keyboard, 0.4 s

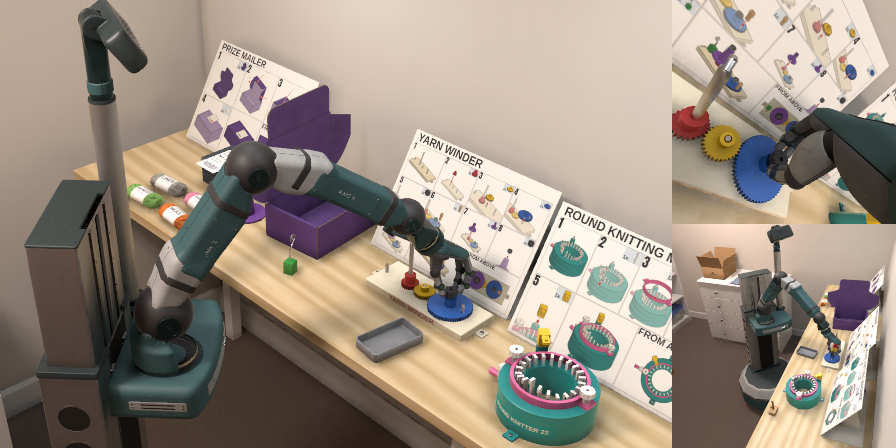R 252 1242 1767, 7 99 -12, 87 0 49, 21, tips 16 28 124, 21 64 126, 4 65 125. Base. Camera 1313, 0 52 85, 100 0 0

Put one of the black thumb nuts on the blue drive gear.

> f2 s1 thumb -1 -11 3 index 0 7 1 middle -1 5 2
